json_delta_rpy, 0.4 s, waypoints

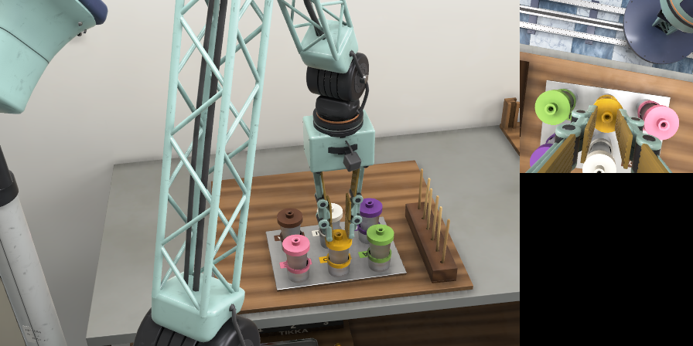R 493 -120 137, 0 0 -100, -38 93 0, 30. Base. Camera -603 -329 1047, 78 26 -57, 27 -96 -7

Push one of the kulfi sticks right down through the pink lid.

{"arm": {"position": {"x": 10.7, "y": -60.5, "z": 51.9}, "rotation": {"roll": 0.1, "pitch": -0.1, "yaw": 0.0}}, "base": {"forward": 0.1, "left": -0.1, "turn_left": 0.0}}
